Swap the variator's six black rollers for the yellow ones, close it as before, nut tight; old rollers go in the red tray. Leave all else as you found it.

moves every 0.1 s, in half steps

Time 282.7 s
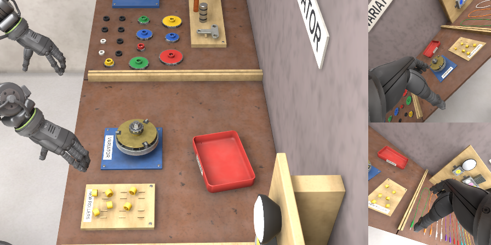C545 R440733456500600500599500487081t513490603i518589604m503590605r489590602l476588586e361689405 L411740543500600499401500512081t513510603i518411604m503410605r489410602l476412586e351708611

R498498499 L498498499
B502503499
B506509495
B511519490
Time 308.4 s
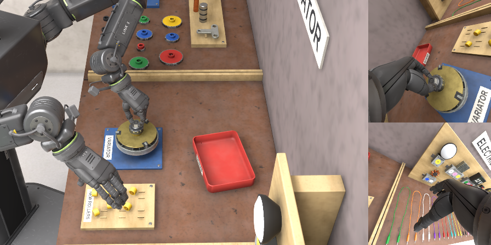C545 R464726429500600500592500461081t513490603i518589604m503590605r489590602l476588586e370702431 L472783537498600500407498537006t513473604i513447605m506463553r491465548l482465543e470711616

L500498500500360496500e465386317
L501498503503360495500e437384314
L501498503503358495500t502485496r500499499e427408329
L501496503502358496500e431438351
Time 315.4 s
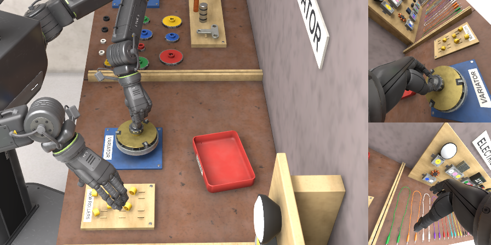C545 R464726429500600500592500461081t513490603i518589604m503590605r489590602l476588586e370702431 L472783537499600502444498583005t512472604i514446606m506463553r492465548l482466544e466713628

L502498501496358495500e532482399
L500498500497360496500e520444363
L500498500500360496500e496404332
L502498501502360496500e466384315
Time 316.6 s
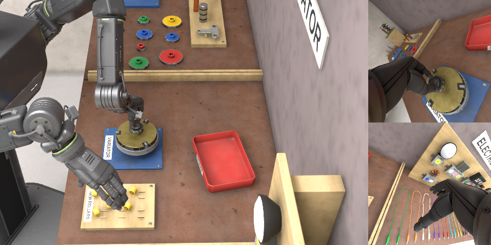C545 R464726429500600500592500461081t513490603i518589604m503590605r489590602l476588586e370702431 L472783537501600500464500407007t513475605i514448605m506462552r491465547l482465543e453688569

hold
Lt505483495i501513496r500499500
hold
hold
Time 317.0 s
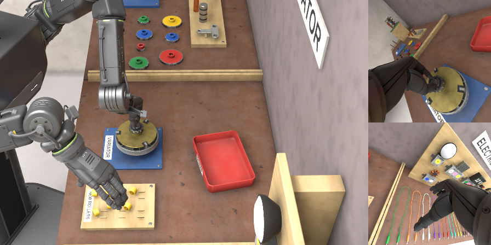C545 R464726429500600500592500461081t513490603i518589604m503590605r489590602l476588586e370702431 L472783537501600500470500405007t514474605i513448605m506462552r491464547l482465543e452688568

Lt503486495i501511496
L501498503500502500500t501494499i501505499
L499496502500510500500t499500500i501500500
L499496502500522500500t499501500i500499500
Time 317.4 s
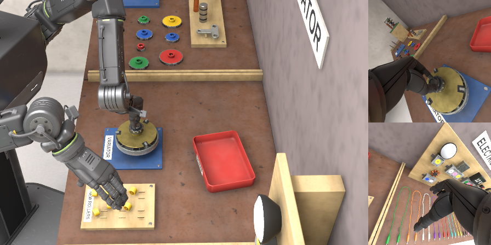C545 R464726429500600500592500461081t513490603i518589604m503590605r489590602l476588586e370702431 L472783537501600500467500405009t513476605i513447606m506462552r491464547l482465543e452688568

L499496502502540501500t500501500i500498500
L498498504502560501500t501502500i500498500
L498498504502588501500t500504500i500496500
L498498504500616500500t500505499i500495499m500501504r500500503l501502502e514486562
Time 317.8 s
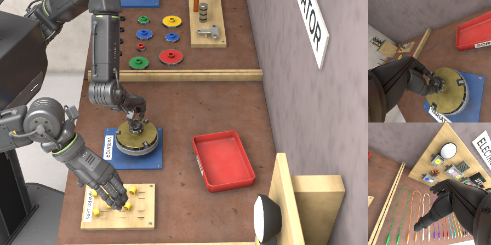C545 R464726429500600500592500461081t513490603i518589604m503590605r489590602l476588586e370702431 L473782537501600501436501423014t514479605i513443606m506462552r491464547l482465543e451686570

L496498503499634502500t499503499m500501507r500502505l500502504e539504596
L497498501499642502500m500501507r501503504l500501503e556520624
L497500501499644502500m499500505r500501504l500500502e560536642
L497500501500644500500m499500504r500500504l501500501e566568668
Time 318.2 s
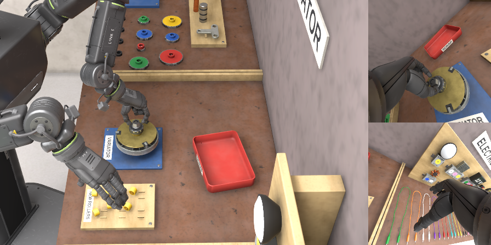C545 R464726429500600500592500461081t513490603i518589604m503590605r489590602l476588586e370702431 L472782537499600501400499492017t513481604i513440605m505463560r492466553l482467547e458687588

L496500500498646499500l500500501e565604690
L497498501498644499500l500500501e552634699
L500498504498644499500l500500501e529644686
L502500508498642499500l500500501e503614650
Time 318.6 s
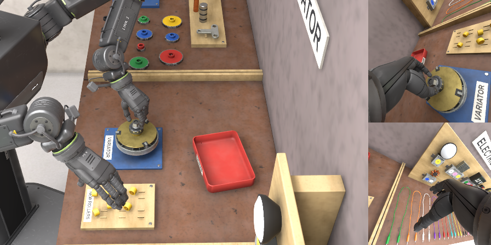C545 R464726429500600500592500461081t513490603i518589604m503590605r489590602l476588586e370702431 L471782537499600502426498568017t513481604i513440605m505463562r492466555l482467548e467705617

L505500507498636499500l500500501
L505498503496628500500l501500501e489542558
L504496497496620500500l501500501e503558533
L504496497495620502500l500500501
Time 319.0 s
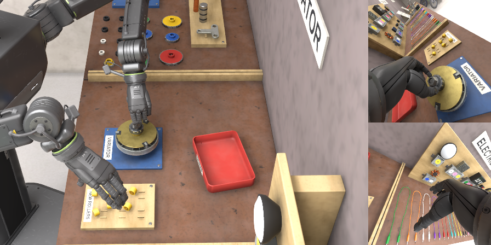C545 R464726429500600500592500461081t513490603i518589604m503590605r489590602l476588586e370702431 L472783537501600503489497599017t513481604i513440605m505463562r492466555l482467549e466715630

L503498499496624503500l500500501
L500496500496634503500
L498496499496642503500
L496496498496646503500e541532411
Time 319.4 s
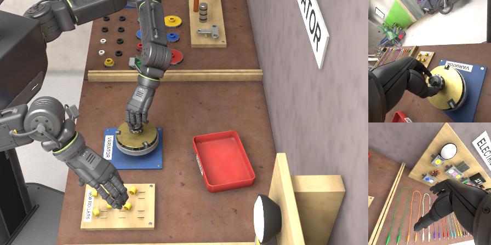C545 R464726429500600500592500461081t513490603i518589604m503590605r489590602l476588586e370702431 L473782538501600502560498580017t513481604i513440605m505463562r492466555l482467550e470726627

L496498498496640503500e537512397
L496498498498620504500e526488405
L496498500499592502500e517478418
L497498501500556500500
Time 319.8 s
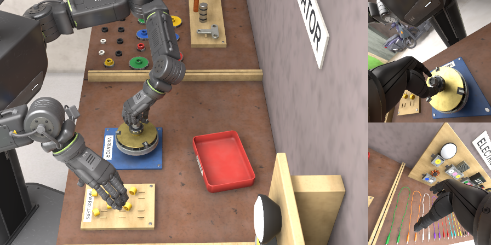C545 R464726429500600500592500461081t513490603i518589604m503590605r489590602l476588586e370702431 L472782537500600500596500528017t513481604i513440605m505463562r492466555l482467550e475726612

hold
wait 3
L499498502
hold
hold
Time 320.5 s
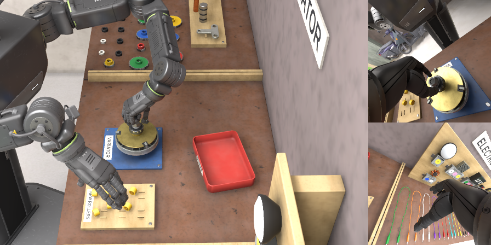C545 R464726429500600500592500461081t513490603i518589604m503590605r489590602l476588586e370702431 L472782537501600500598499521017t513481604i513440605m505463562r492466555l482467550e476725609

L499500502500498500500t500497500i500502500e499494497
L499502502500496500500t500496500i500503500e498490499
Lt500496500e499492497
Lt500496500i500503500
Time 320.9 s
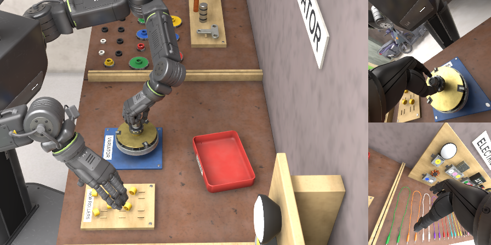C545 R464726429500600500592500461081t513490603i518589604m503590605r489590602l476588586e370702431 L472783537501600500597499523012t513478604i513442605m505463562r492466555l482467550e475724609

Lt500497500
Lt499497500i499503500
Lt499497500i499503500
L497500501500496500500t500496500i500503500
L497500501500476500500t500501500i500504500
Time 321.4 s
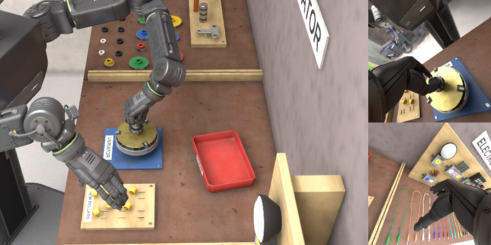C545 R464726429500600500592500461081t513490603i518589604m503590605r489590602l476588586e370702431 L472783537500600500597499523008t512474605i513445605m505463562r492466555l482467550e475724609

L497500501500448500500t501496499i501504499e491494538
L498500504500412500500t501489497i501509498m500500498r500500498l500500498
L500500504500384500500t502484495i502512496m500500497l501500498e470478584
L498498504498364499500r500500498
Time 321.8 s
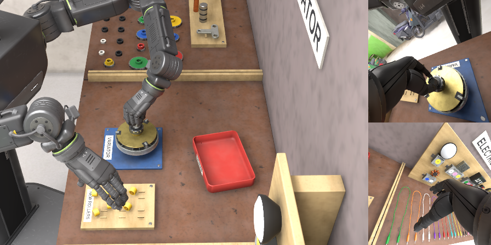C545 R464726429500600500592500461081t513490603i518589604m503590605r489590602l476588586e370702431 L472783537501600501580499560006t512473604i513446605m505463560r492466554l482467548e473722618

L498498504498358499500t503485495i502514495m500500497r500500498l501499498
L497498501496368500500r500500498
L497498501496382500500m500500497r500500498l500500498e458408511
L498498499496394500500
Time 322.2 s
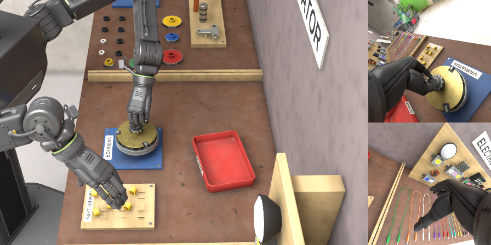C545 R464726429500600500592500461081t513490603i518589604m503590605r489590602l476588586e370702431 L473783537501600502517498599005t512473604i513446605m505463557r492466552l483466546e466712627

L496498503497406501500m501500497r500500498l500500498e461390458
L495498502499414502500e482450479
L497498501499418502500e508518507
L499498502498408499500m500499498r500499498l500499499e529564513
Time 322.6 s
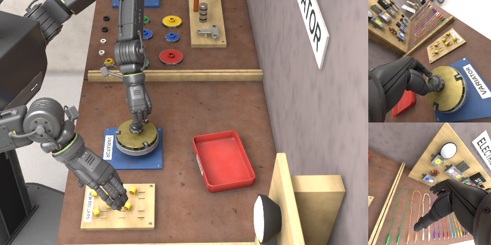C545 R464727428500600500592501461081t513490603i518589604m503590605r489590602l476588586e370702431 L472783537499600502468498595005t511473604i513446605m506463554r492466550l482466544e462701624

L502498501496388498500e541570491
L502496501497368496500t505486496r500499498l500499499
L500496500497356496500e533492393
L500498500497352496500e506438346
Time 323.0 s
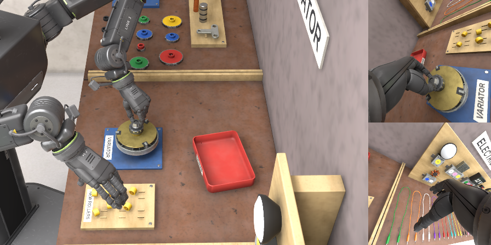C545 R464726429500600500592500461081t513490603i518589604m503590605r489590602l476588586e370702431 L472783537498600501416498554006t513473604i513446605m506462553r492465548l482465543e468708618

L500498500500352496500e474400317
L499498502502352496500e441388307
L501496503503350495500e432412320
L501496503502348496500e436446345
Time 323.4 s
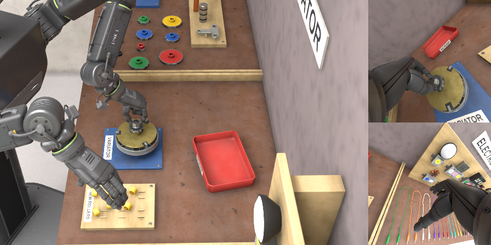C545 R464726429500600500592500461081t513490603i518589604m503590605r489590602l476588586e370702431 L472783537499600500403499475006t513473604i513447605m506462553r492465548l482465543e462692589

L501498503504348497500e442472368
L499498502503360499500i501512497r500499499e456490397
L499498502503382499500e462496418
L497498501500414500500
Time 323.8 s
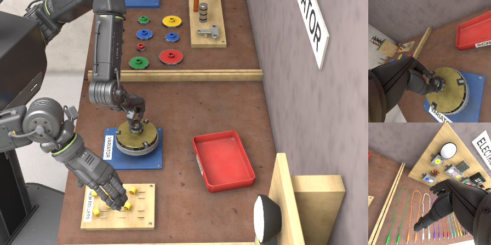C545 R464727428500600500592500461081t513490603i518589604m503590605r489590602l476588586e370702432 L472782537500600500449500414007t512475605i513448605m506462553r492464547l482465543e454688571

L497498501500448500500
Le495504484
Lt505483494i502511496
hold
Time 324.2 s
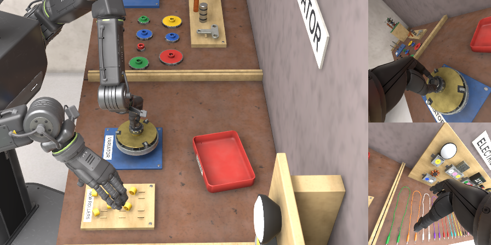C545 R464726429500600500592500461081t513490603i518589604m503590605r489590602l476588586e370702431 L472782537501600500470500405007t511475605i513448605m506462553r492464547l482465543e452688568

hold
Lt504487496i501509497
L498498504499502502500t501495499i500504499
L498496504499510502500t500501500i500499500
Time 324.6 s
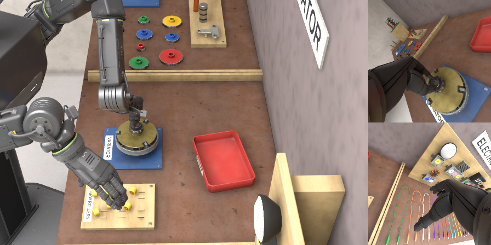C545 R464726429500600500592500461081t513490603i518589604m503590605r489590602l476588586e370702431 L472782537501600500469500405008t511476605i513448605m506462553r492464547l482465543e452688567

L499496502501522503500t500501500
L497496501501540503500t501501500i500498500
L497498501501558503500t501501500i500497500
L496498503499588502500t501504500i500495500m500500501r500500501l500500501
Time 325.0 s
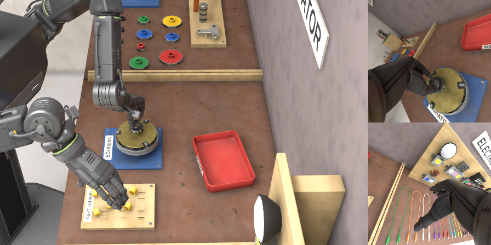C545 R464726429500600500592500461081t513490603i518589604m503590605r489590602l476588586e370702431 L473782537500600500448500415012t512478605i513445605m506462553r492464547l482465543e451686569

L496498503500614500500m500501505r500501504e513486559
L496498503500634500500i500497500m500500505r500501503l500502504e546510600
L497500501500642500500m500500505r500502505l500501503e557522622
L497500501499644502500t501500500m499500505r500500503l501502503e558536641
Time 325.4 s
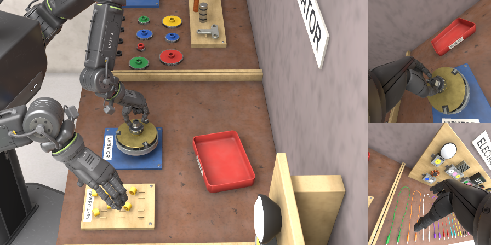C545 R464726429500600500592500461081t513490603i518589604m503590605r489590602l476588586e370702431 L473782537500600501404500472017t512481605i513441605m506463559r492466552l482467547e456686582

L496500500497646501500r499500503l501501502e563564666
L496498500497646501500m500500502r500500502l501501502e564602689
L497498501496644498500m500500501r500500502e552634699
L502498505496644498500m500500501l500500501e528646688
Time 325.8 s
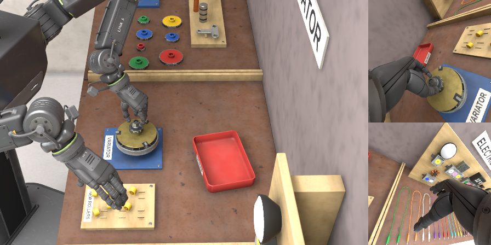C545 R464726429500600500592500461081t513490603i518589604m503590605r489590602l476588586e370702431 L471782536499600501414498551016t513481605i513441605m505463562r492466554l483468549e465699610

L502500508498642499500r500500501e503618650
L503500506498636499500r500501501
L503498504496626498500l500499501
L504496500496620500500e500538530
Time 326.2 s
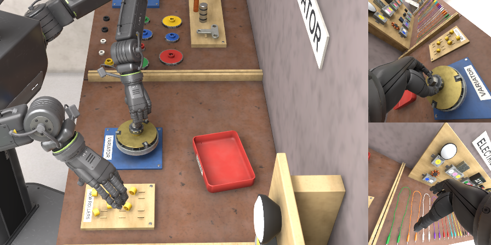C545 R464726429500600500592500461081t513490603i518589604m503590605r489590602l476588586e370702431 L472782538500600503473497596017t513481605i513440605m505463562r492466556l482467550e465713629

L505496498495618502500
L504496497495622502500
L501498498496630503500
L498496499496638503500e540554438
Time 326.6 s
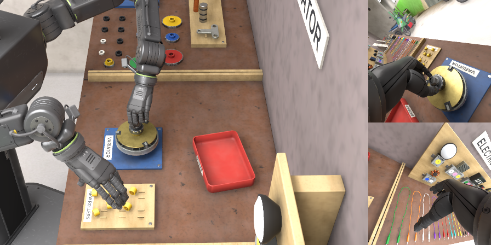C545 R464726429500600500592500461081t513490603i518589604m503590605r489590602l476588586e370702431 L473782538501600502540498591016t513481605i513441605m505463562r492466556l482467550e468722629

L496496498496644503500
L496496498496642503500e538520400
L496498500498622504500e529498400
L496498500499596502500e518480416
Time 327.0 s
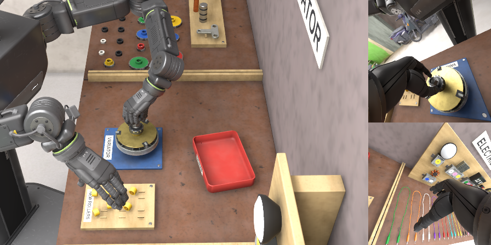C545 R464727429500600500592500461081t513490603i518589604m503590605r489590602l476588586e370702431 L472782537500600500592500539016t513481605i513441605m505463562r492466556l482467550e475727615

L497498501500558500500
L497498501500530500500
hold
hold
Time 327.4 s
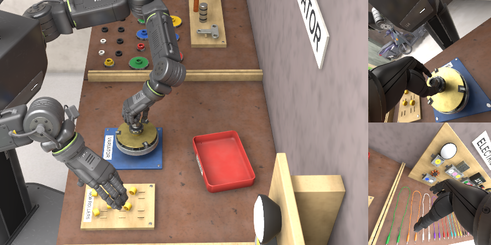C545 R464726429500600500592500461081t513490603i518589604m503590605r489590602l476588586e370702431 L472782537500600500598500521016t513481605i513441605m505463562r492466556l482467550e476725609

hold
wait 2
L499500502500508500500t500495500i500503500e499490488
L501500503500516500500t500494500i500504500e498478478
L501502503500524500500t500494500i500504500e497466469
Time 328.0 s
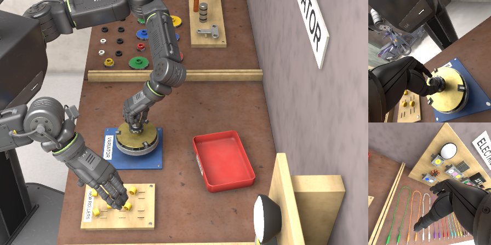C545 R464726429500600500592500461081t513490603i518589604m503590605r489590602l476588586e370702431 L472782537500600500598500518012t513477605i513443605m505463562r492466556l482467550e476723607

L499502502499526497500t500494500i500505500e494458465
L499500502499520497500t500495500i500504500
Lt500498500i500501500
L498500504500504500500t500493497i501506498m500500499r500500499l500500499
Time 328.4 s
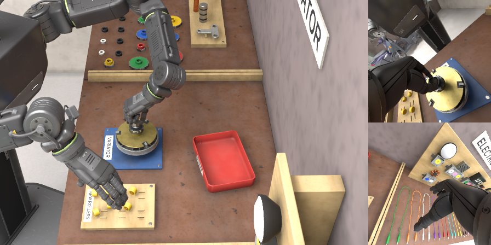C545 R464726429500600500592500461081t513490603i518589604m503590605r489590602l476588586e370702431 L473782537501600500600499506007t513474605i513445606m505463562r492466556l482467550e475718603

Lt501488495i502512496m500500497r500500497l500500498
L499500502t501485494i502515495
L499498502500496500500m500500497r500500497l501500498
L499498502500478500500m500500497l501500498
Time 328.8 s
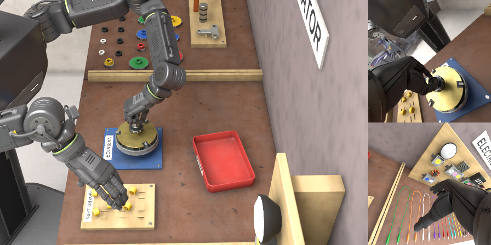C545 R464726429500600500592500461081t513490603i518589604m503590605r489590602l476588586e370702431 L473783537500600500600500506005t513472604i513446605m505463559r492467553l482467548e475718603

L497498501500454500500r500500498e494492533
L496498503500418500500m500500497r500500498l500500498e490500565
L498498504498390499500e484518596
L499498502498370499500m500500498r500500498l500500498
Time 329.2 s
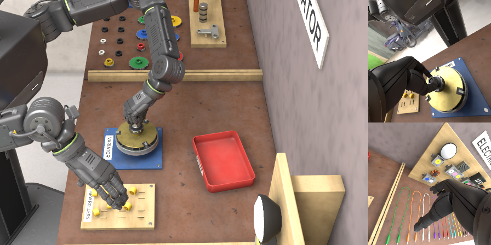C545 R464726429500600500592500461081t513490603i518589604m503590605r489590602l476588586e370702431 L472783537501600501591499542005t512473604i513446605m505463556r492467550l482467546e473718612

L499498502498364499500m500500498r500499498
L499498502497360501500e462484586
L500498500497362501500e462470566
L500498500496372500500t502487496m500499499r499499499l500499499
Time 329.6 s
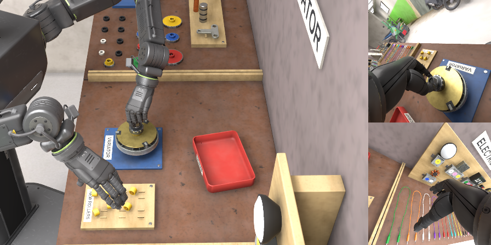C545 R464726429500600500592500461081t513490603i518589604m503590605r489590602l476588586e370702431 L472783537501600502535498594005t513472604i513446605m505463554r492466549l482467544e468716627

L499498502496386500500e467432510
L497498501497394501500e483460502
L497500501497390501500e503508499
L500498500498380499500t500487496r500499499l500499499
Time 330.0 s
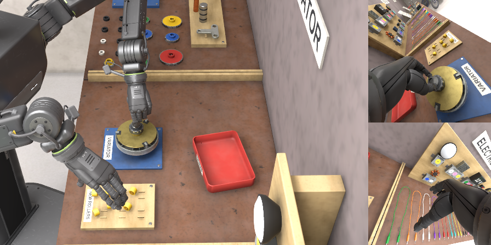C545 R464727429500600500592500461081t513490603i518589604m503590605r489590602l476588586e370702431 L472783537499600502473498596006t513472604i513446605m505462553r491465548l482466544e464710628

L502496501497368496500
L502496501496362495500e531494417
L502498501496360495500e524458381
L502498501497360496500e501418343
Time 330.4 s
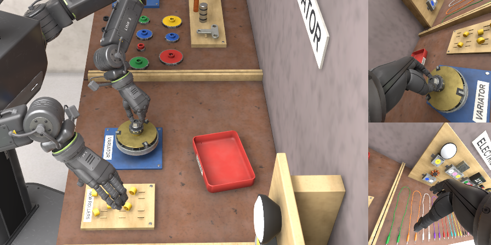C545 R464726429500600500592500461081t513490603i518589604m503590605r489590602l476588586e370702431 L472782537499600501415499552006t513473604i513446605m505462553r491464547l482465543e469710618

L502498501499358497500e470388320
L501498503502358496500e441382311
L503498504502358496500e429406325
L502498505502358496500t502485495e439442353
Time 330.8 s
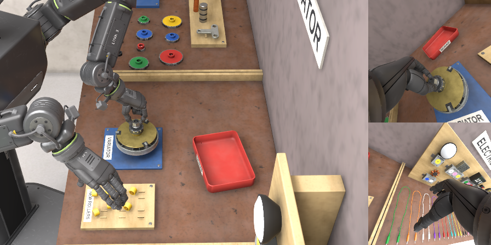C545 R464727428500600500592500461081t513490603i518589604m503590605r489590602l476588586e370702431 L472782537499600500403499476006t512474604i513447605m505462553r491464547l482465543e462692590

L502498505499358497500e446470377
L500498504499362497500e451484394
L500498504499382497500e466496420
L499498502500406500500i501510497
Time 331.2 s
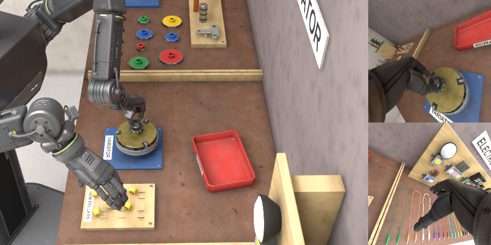C545 R464727428500600500592500461081t513490603i518589604m503590605r489590602l476588586e370702432 L472782537501600500447500415007t512475605i513449605m505462553r491464547l482465543e454688572

L499498502500442500500
L498498504499470502500
L498498504t504483495i502511496
hold
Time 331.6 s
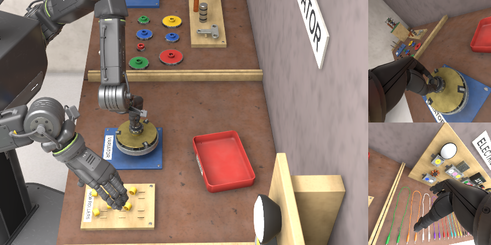C545 R464727429500600500592500461081t513490603i518589604m503590605r489590602l476588586e370702431 L472782537501600500470501405007t512474605i513448605m505462553r491464547l482465543e454689569

hold
hold
Lt501492498i501506498
Lt499500500i500501500
L500496504500512500500t500501500i500499500
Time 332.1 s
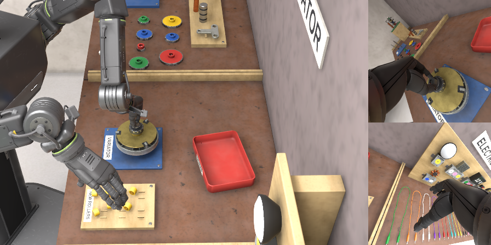C545 R464726429500600500592500461081t513490603i518589604m503590605r489590602l476588586e370702431 L472782537501600500470500404007t513475605i513447605m505462553r491464547l482465543e454689569

L501496503500522500500t500501500i500498500
L499496502500540500500t500501500i500498500
L499498502500558500500t500502500i500497500e488482514
L498498504500588500500t500505499i499496500m500501503r500500502l500501503
